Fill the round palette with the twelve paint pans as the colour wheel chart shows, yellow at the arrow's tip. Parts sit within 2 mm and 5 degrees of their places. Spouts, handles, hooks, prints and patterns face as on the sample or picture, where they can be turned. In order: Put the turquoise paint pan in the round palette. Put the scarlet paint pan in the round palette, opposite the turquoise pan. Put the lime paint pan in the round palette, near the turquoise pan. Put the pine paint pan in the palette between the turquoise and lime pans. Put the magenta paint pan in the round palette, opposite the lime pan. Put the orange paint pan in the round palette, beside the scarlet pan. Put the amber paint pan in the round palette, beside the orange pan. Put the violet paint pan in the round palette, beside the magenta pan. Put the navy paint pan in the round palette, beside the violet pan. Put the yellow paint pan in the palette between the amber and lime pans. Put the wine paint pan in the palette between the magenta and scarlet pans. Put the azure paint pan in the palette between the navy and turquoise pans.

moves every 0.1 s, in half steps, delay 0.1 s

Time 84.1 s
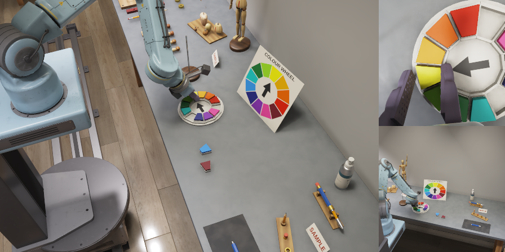C548 R489726480547586519540499408034e445622522

R502466480
R505464460500502500500
R508470438500504502500
R510478420500504502500
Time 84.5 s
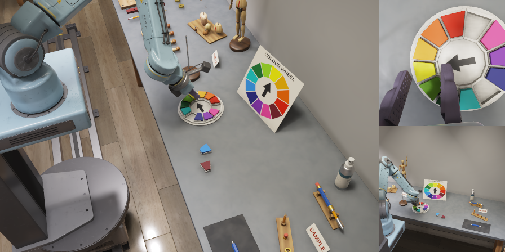C548 R489720476547586519539499408039e446616518

R510484410500504500500
R510488410500506500500
R510492410500506500500e541506436
R511496408502504500500e542510434
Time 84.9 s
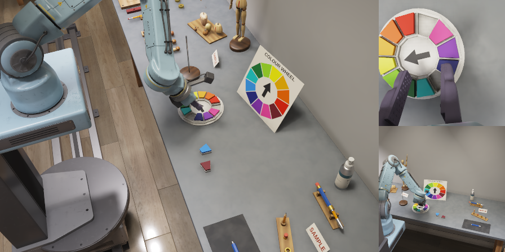C548 R491716458547587517536499407039e455614505

R510500410502504500500e540514431
R510502410500506500500
R511504408500506500500
R510506410500504500500
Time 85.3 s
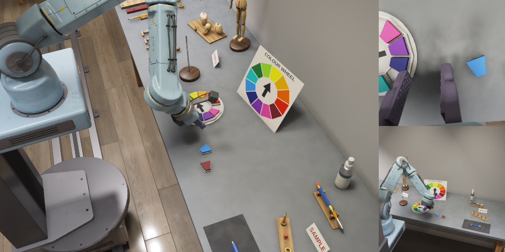C548 R493716438548587516532500405039e463617490

R511508408500504500500
R510514412500504500500
R509518422500506500500
R507522434500506500500
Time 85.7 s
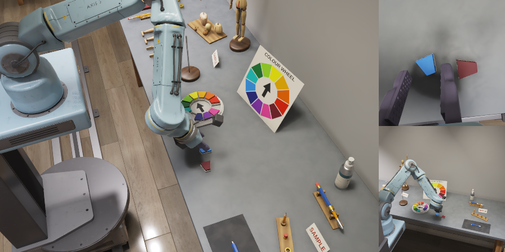C548 R495718418548587515529500404039e469621473

R504524456500504500500e512530464
R503522476e508526481
R502514492500502500500e504514493
R500504498e502506502
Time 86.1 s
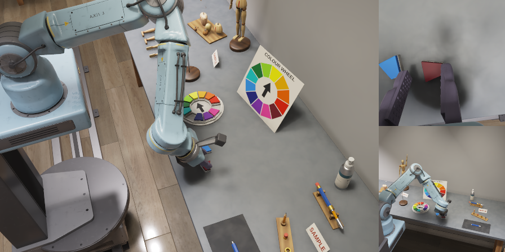C548 R496723408548587514526500404039e472627464

Re500500500
hold
hold
R500510502
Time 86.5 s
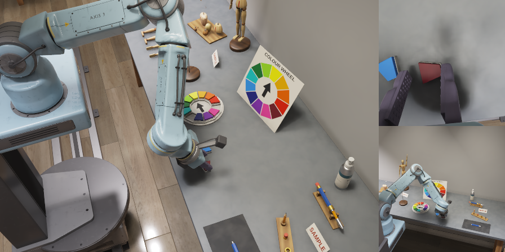C548 R496723408548587513526500403039e472627464

R499518504
R499520504
R500516502498500500500
R500512500
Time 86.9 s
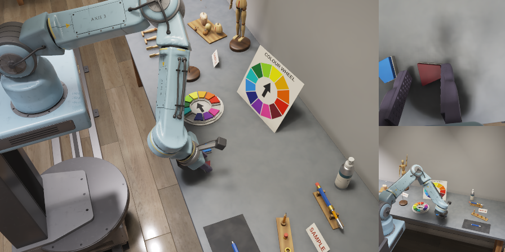C548 R496726408548587513526500403039e473629464

R500506500500498500486
R500504500
R500504500500500500500
hold
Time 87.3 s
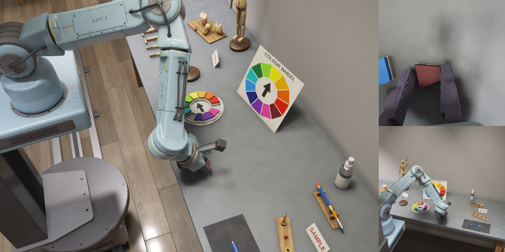C548 R496728408548587513527500404029e473631464

hold
R500502500500500500495
hold
hold
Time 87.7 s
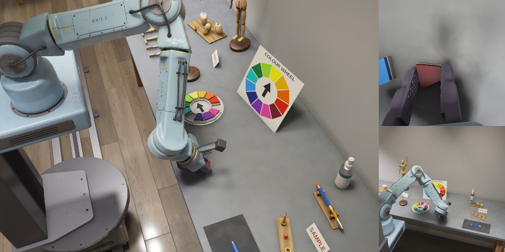C548 R496728408548587513527500404029e473631464

R500490500
R502476502500502500500
R503462515500510500500
R504460528500518500500
R504466538500526500500
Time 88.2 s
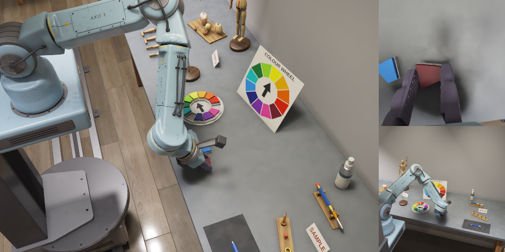C548 R496724410549587512523500403029e472627466

R506478538500534500500e481476565
R505484540500536500500
R504488538500536500500
R504490538500536500500
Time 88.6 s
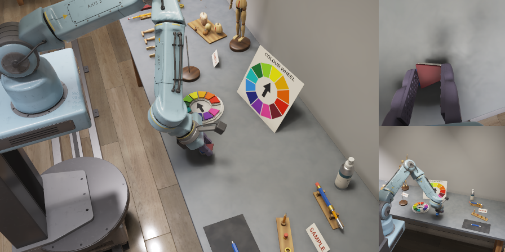C548 R497718418550587500501500400029e468620479

R503492540500536500500
R503494540500538500500
R502494537500536500500
R503496540500536502500
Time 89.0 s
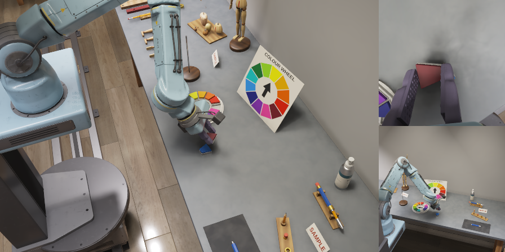C548 R498716426548586487473500404029e462616491

R503496540500536500500
R503496540500536500500
R502496537500536500500
R503498542500536500500
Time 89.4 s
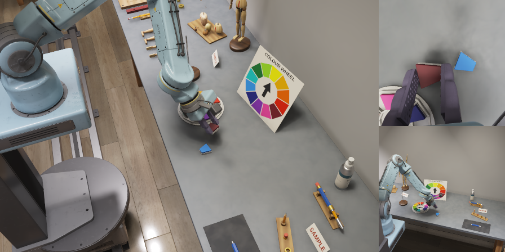C548 R499715434543587474448500415029e457612500

R501500541500536500500
R503500540500536500500
R502500537500536500500
R501500539500536500500
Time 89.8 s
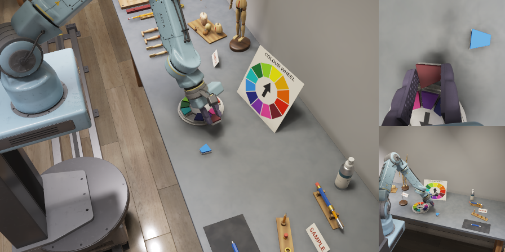C548 R499715443534587463427500432029e453606501

R501500541500536502500
R501502541500536502500
R501504539500536500500
R501506541500538500500
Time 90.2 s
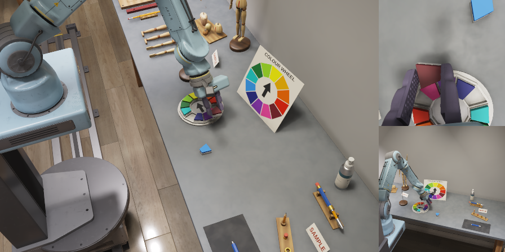C548 R500715452523587455411500454029e453601497

R499506541500538500500
R499508539502536500500
R501510541502536500500
R499514539500536500500
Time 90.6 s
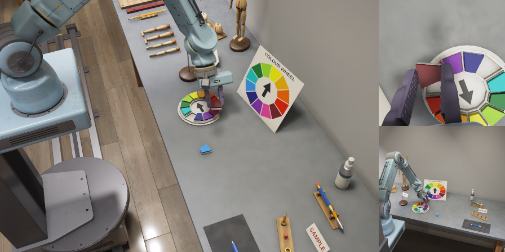C548 R500717461510587451402500481029e454603497

R499518539500534500500
R500520529500530500500
R500522518500524502500
R500514508
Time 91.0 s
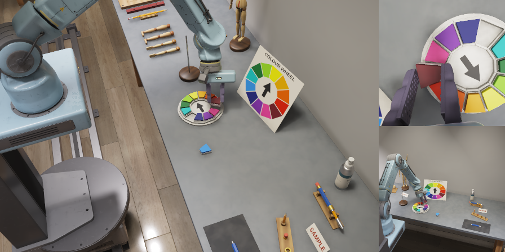C548 R500720468497587450400500506029e456608498

R500506502
R500500500500500498500
hold
hold
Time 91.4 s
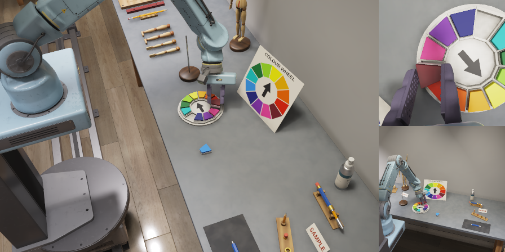C548 R500722469494587450401500512029e457611499

R500506500500500502500
R500514500
R500516498500498502500
R500514500
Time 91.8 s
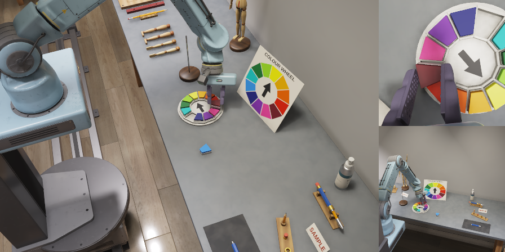C548 R500724469494586450401500512029e458612499

R500514500
R500512500
R500506500
hold
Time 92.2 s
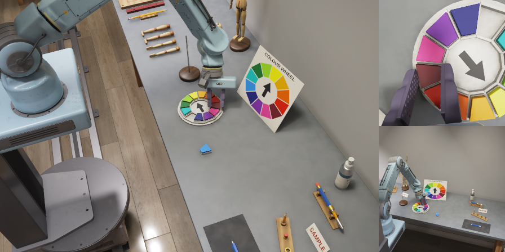C548 R500727469494586450401499511029e458614499

hold
R500500500500500500510
R500500500500500500506
hold
hold
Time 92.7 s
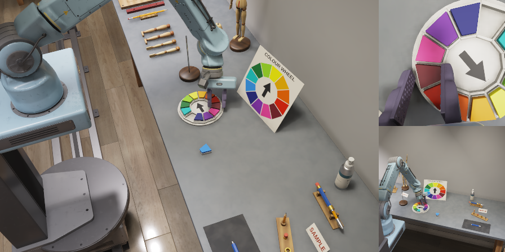C548 R500727469494586450401499511038e458615499

hold
hold
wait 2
R500488500
R497474497500500500504
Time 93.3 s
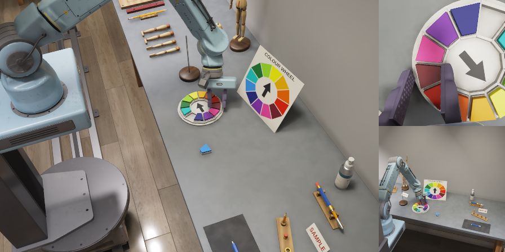C548 R500727469494586450401499511035e458615499

R495464485500494500500
R493462468500486500500
R490466446500480500500
R487476431500476498500
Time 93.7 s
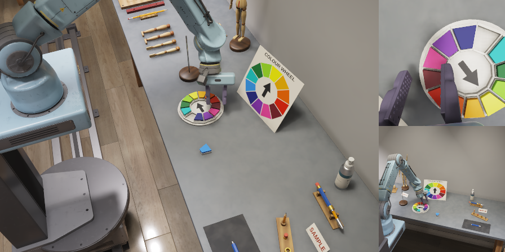C548 R499719464498586450400499504039e456608497

R485486423500474498500
R483490422500472500500
R483496422502472500500
R485500421502474500500
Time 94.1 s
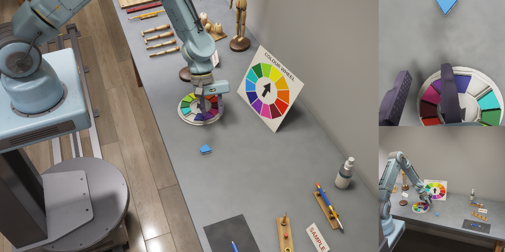C548 R495716448508587451401500484039e455601492

R485508423500474500500
R484514425500472500500
R485520431500472500500
R489524440500474498500
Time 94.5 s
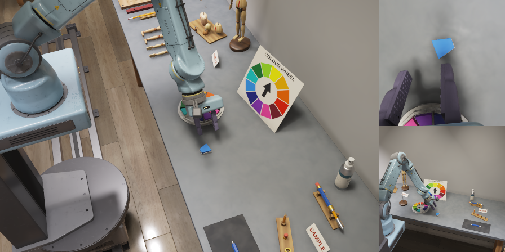C548 R492718431517587454407500464039e457603489

R492526461500478498500
R496524481500484500500
R499516494500490500500
hold
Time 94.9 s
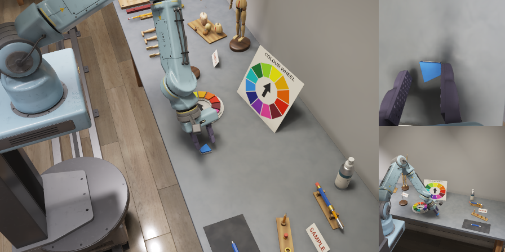C548 R490723424524587458413500451039e461613493

hold
hold
R502510500
R502520502502500502500
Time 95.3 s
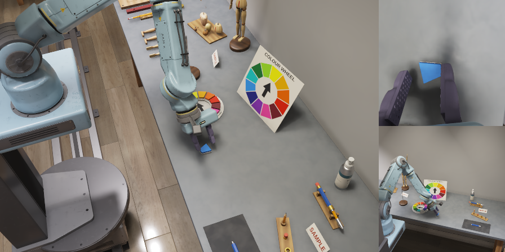C548 R490723424525587458413500450039e461615494

R502522502
R500516500
R500510500
R502506500500500500486
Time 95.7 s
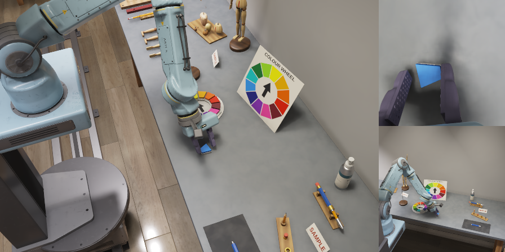C548 R490728424524588458413500450039e462618493

R502504500
hold
R500502500
hold
R500502500500500500495
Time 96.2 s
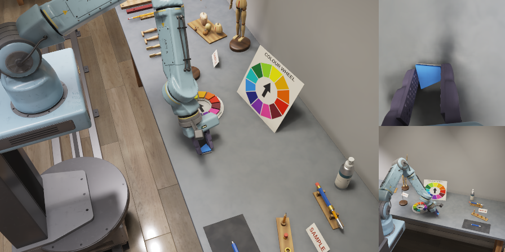C548 R491728424524588458413500450029e463619493

hold
hold
hold
R498488500
R500474500500502500500
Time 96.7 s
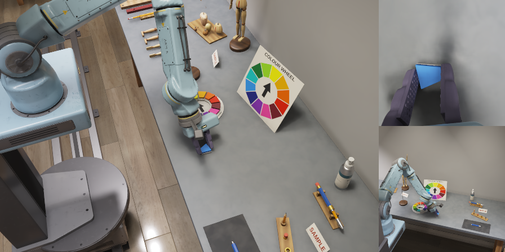C548 R491728425524588458413500450029e463619493

R500460510500510500500
R497456522500520500500
R494460534500528500500
R494472537500534500500
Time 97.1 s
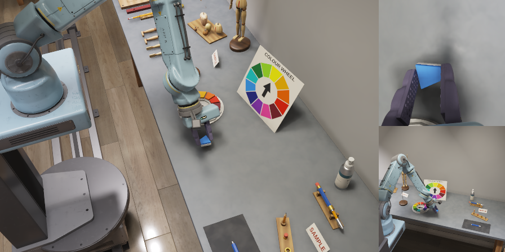C548 R490720428520588456409500459029e460609490

R494482537500538500500
R494488536500538500500
R493492531500538500500
R494494525500538500500
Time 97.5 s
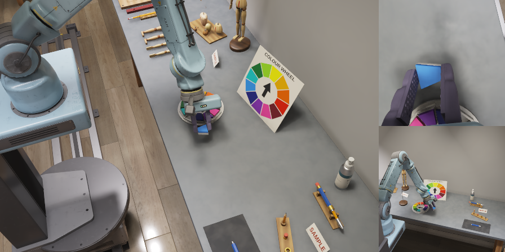C548 R489716435507588452401500486029e457599485

R496496520500536502500
R496498516502536502500
R496500516502538500500
R495500515500538500500
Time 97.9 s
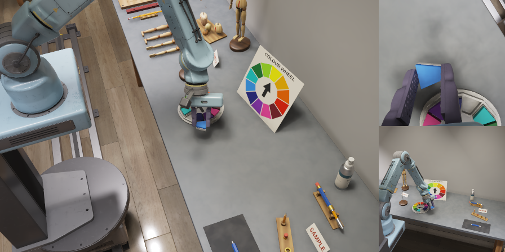C548 R488715440493588453401500514029e457598482

R495500515500538500500
R496498516500536500500
R496498516500536500500
R496500518500538500500
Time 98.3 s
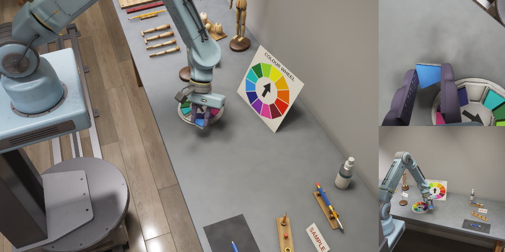C548 R487715443480588456409500541029e459599480

R496500516500538500500
R496500516500538502500
R496502518500538502500
R496502518500538500500
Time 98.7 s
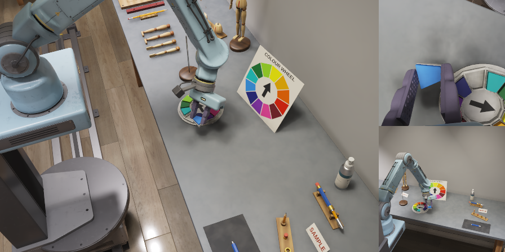C548 R486715447468587463424500566029e460601478

R496500516500536500500
R496500516500536500500
R498502518500538500500
R498502518502538500500
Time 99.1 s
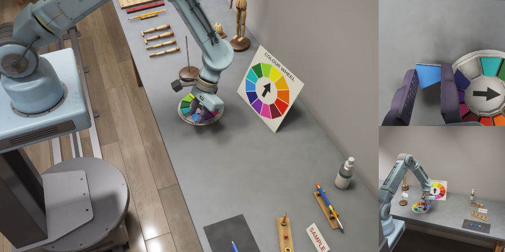C548 R485715450460587473446501584029e462603476

R498502518502538500500
R498504516500538500500
R498504518500538500500
R496504518500536500500
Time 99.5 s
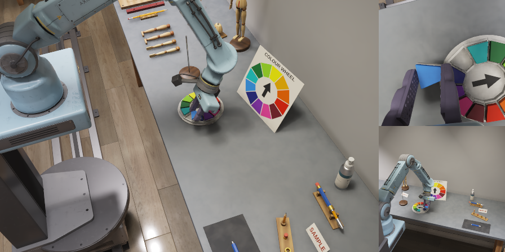C548 R485716454454588486472500596029e463605474

R498502518500536500500
R500504516500538500500
R500506516500538502500e505508495
R498506516502536500500e505506497
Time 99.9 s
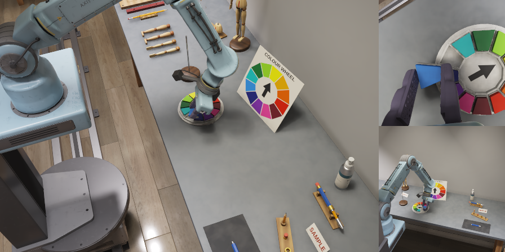C548 R484717458452588499500501600029e464605472

R500506516502538500500e503504495
R499506514500538500500e502502490
R501508515500538500500
R501510515500536500500
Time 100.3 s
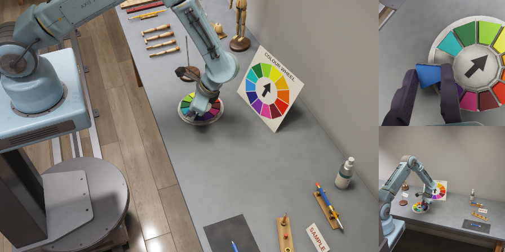C548 R484718461453587513528500596029e465607471

R500512510500536500500
R500512510500536500500
R503512507500532500500
R503512507500524500500
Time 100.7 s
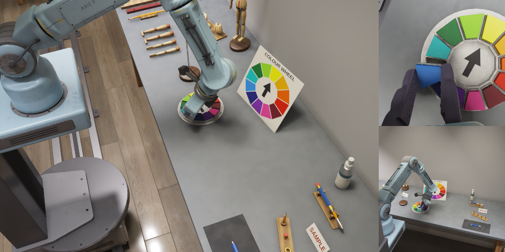C548 R485721464459588525553500585029e465607469

R502508502500514500500
hold
hold
hold
R500508500500498500500
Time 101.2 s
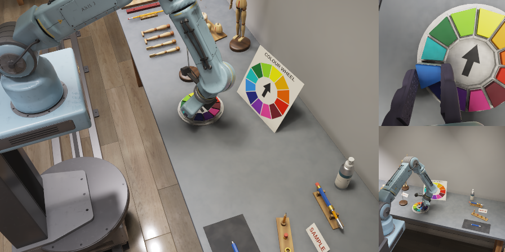C548 R485722464461588529560500580029e466608467

R500516500500496498500
R500518500
R500514500
R500514502
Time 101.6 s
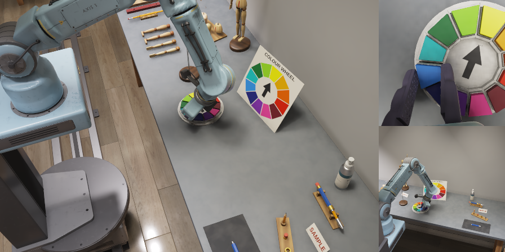C548 R485725464461588528559500581029e467610467

R500512502
R500508500
hold
hold
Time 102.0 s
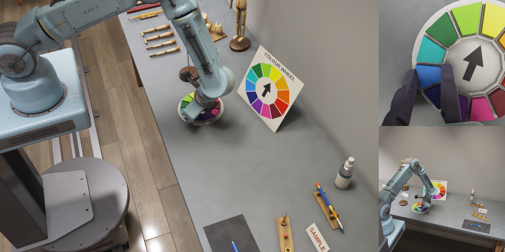C548 R485727464461588528559500581029e467612467

hold
R500502500500500500510
R500502500500500500505
hold
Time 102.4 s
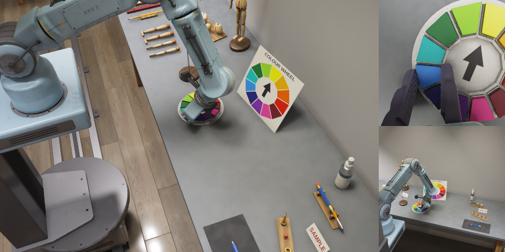C548 R485727464461588528559500581032e467612467

hold
hold
hold
R500490502
R502474502498500500505
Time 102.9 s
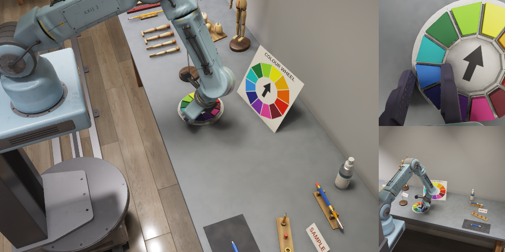C548 R485727464461588528559500581034e467612467

R502456502
R500442500500500500500
R500426500
R500416500
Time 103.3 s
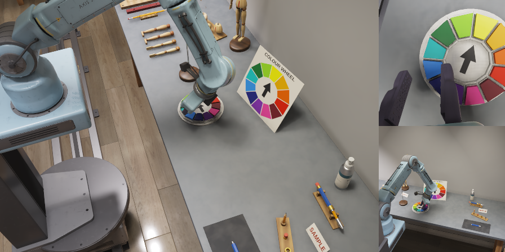C548 R485716465462588528559500581039e464605468

R500414500
R500424500
R500440500
R500462500
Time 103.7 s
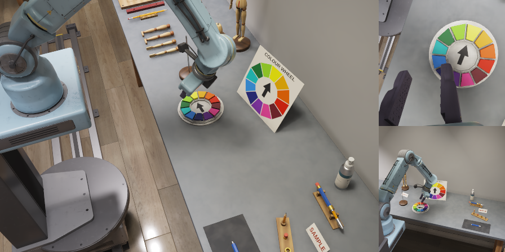C548 R485699465462588528559500581039e457592468

R500480500
R500494500
hold
hold
